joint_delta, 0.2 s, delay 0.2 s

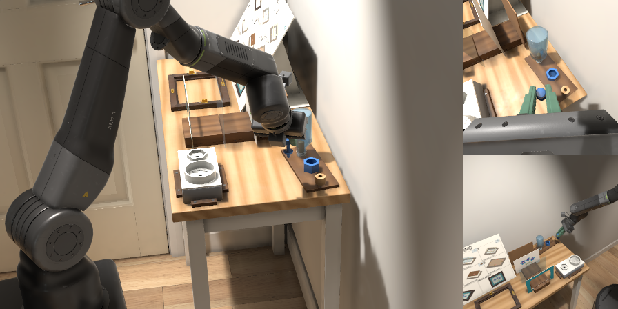R joints -24 38 85 45 29 112, 596 271 127, 36 54 -76, 84 -53 3, 16. Torso joints 420. Base. Camera 114 -1154 989, 21 83 -51, 96 -27 -5

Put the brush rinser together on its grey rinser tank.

R416422607463463557484 B500500500
